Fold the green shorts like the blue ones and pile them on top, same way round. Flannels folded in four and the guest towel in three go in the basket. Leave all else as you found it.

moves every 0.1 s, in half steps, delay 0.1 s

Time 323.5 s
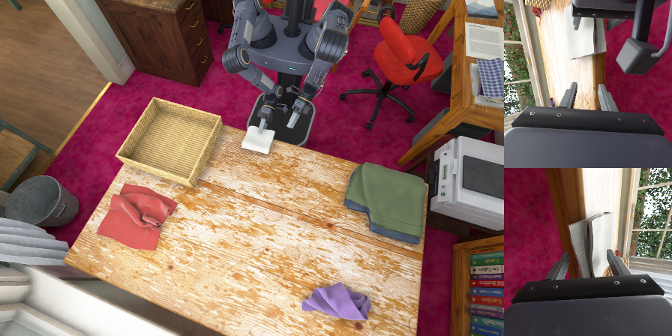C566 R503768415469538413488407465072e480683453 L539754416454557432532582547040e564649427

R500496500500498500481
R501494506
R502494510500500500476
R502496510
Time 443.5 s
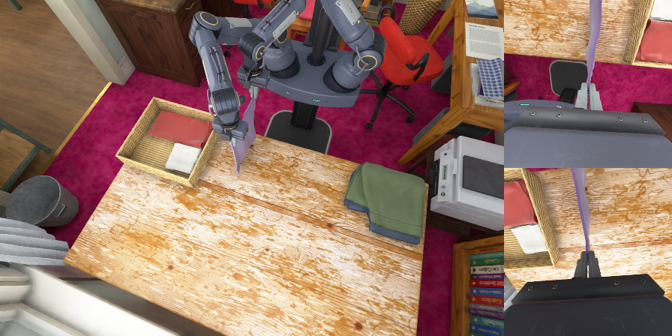C566 R478698364500600499594500465003e459640440 L498698418500600500406500534003e554621470

hold
hold
hold
hold
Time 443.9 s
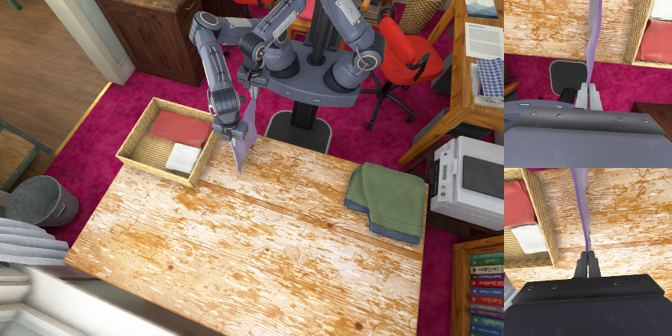C566 R478698364500600499594500465003e459640440 L498698418500600500406500534003e554621470

hold
hold
hold
hold
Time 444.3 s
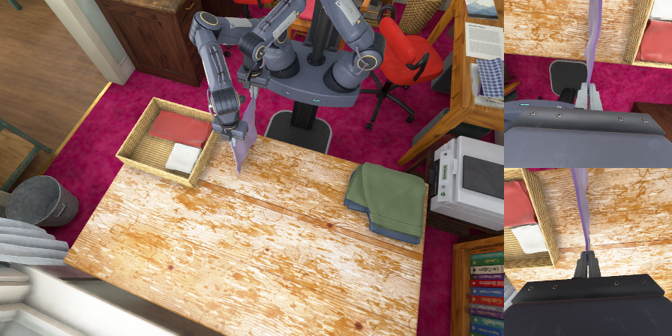C566 R478698364500600499594500465003e459640440 L498698418500600500406500534003e554621470

hold
hold
hold
hold
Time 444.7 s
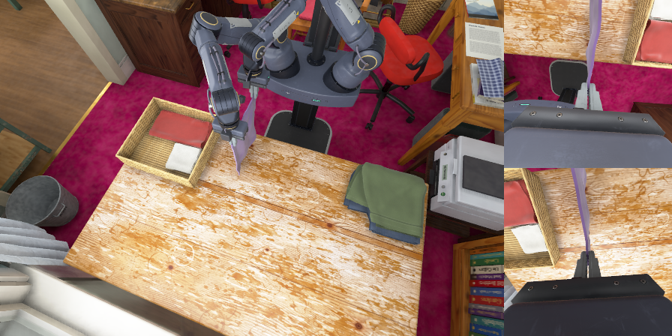C566 R478698364500600499594500465003e459640440 L498698418500600500406500534003e554621470

hold
hold
hold
hold
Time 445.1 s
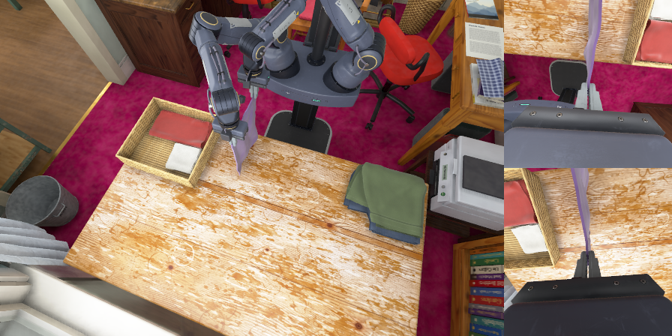C566 R478698364500600499594500465003e459640440 L498698418500600500406500534003e554621470

hold
hold
hold
hold
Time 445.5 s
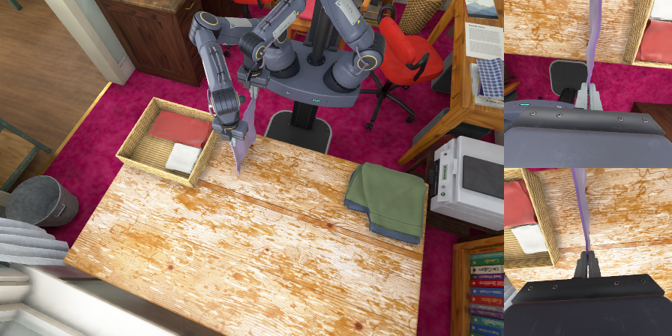C566 R478698364500600499594500465003e459640440 L498698418500600500406500534003e554621470

hold
hold
hold
hold
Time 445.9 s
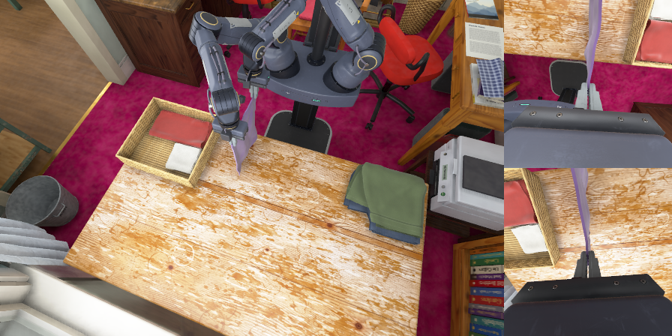C566 R478698364500600499594500465003e459640440 L498698418500600500406500534003e554621470

hold
R508506500500498502500 L507508502500498502500
R514512497501498504500 L513516501501498504500
R519516495501498506500 L516518500501498504500
R519516495503496505500 L518518498501498504500
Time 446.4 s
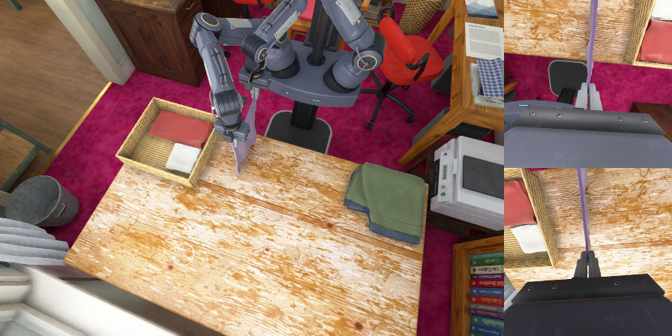C566 R479700363498600500594502465003e459640439 L499700418498600500406498533003e554620471

R521518495 L518518498501498504500
R523518492501498504500 L520520497501498504500
R523516494501498506500 L522518497503498505500
R527518493501498506500 L526518496503498505500
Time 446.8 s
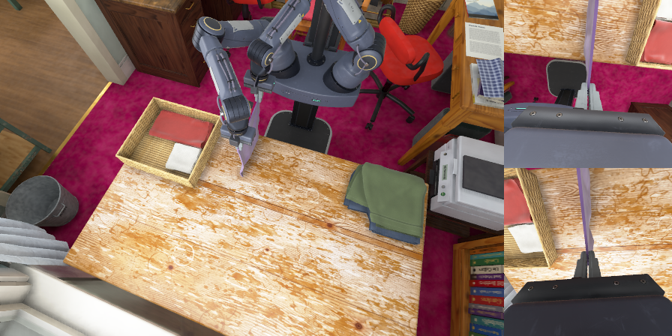C566 R483704362495600502594505467003e461642435 L502704417495600501406495532003e555619471

R531518492501498506500 L530518495501500506500
R531518492501500506500 L532520494501500506500
R533518492502500508500 L533520494502500508500
R533520492502500508500 L535520491501500506500e512488491
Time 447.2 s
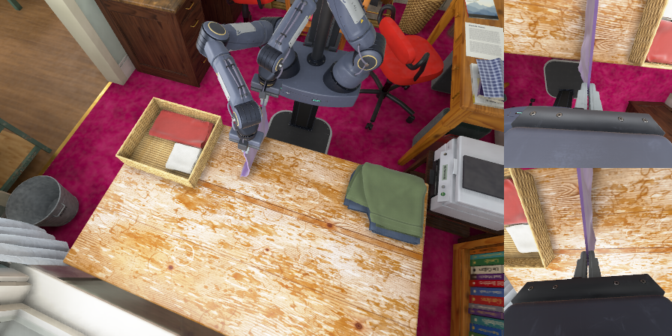C566 R489707360491600503594509468003e465642431 L508707416491600503406490532003e558616469

R533520492501500506500 L535520491501500506500e510490491
R531520492501500506500 L533520492501500506500e509488487
R531522492501500506500 L531522492501500506500e508488483
R531524490 L531524492e508490482
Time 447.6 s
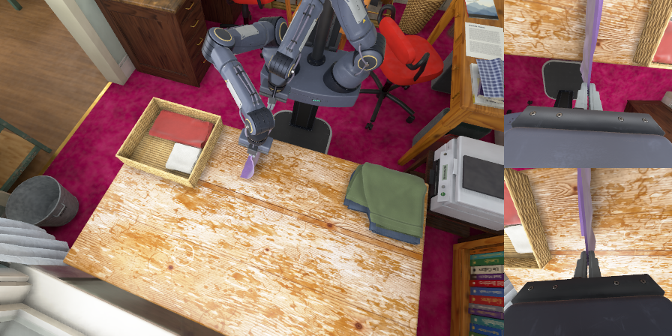C566 R497712358486599505594515468003e471645425 L516712413486599504406486532003e561613466

R531524490501498504500 L531524492501500504500e507492480
R531524490501498506500 L531524492501500506500e507492480
R531524492 L531526492
R529526493501500504500 L531526492503500503500
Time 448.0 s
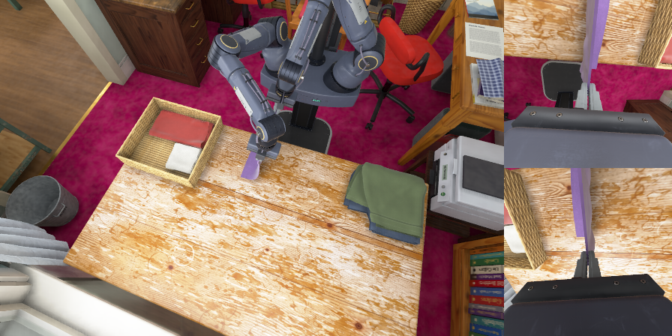C566 R502717356484598506593517469003e474647421 L521717411484599505407483532003e562612463

R527526491501500504500 L527526493503500503500
R527526491501500504500 L527526491501500504500
R529526493 L529526493
R529526493e516522483 L529526493
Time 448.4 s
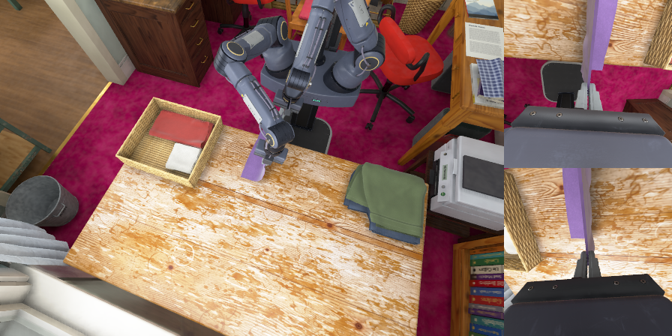C566 R508722354482598506593520469003e479650417 L527722409482598506407481532003e562611458

R529528493 L529528493
R529530491500500498500 L529530493500500498500
R529528491497500497500 L529528491499500496500
R527528493497500495500 L529528493499498494500
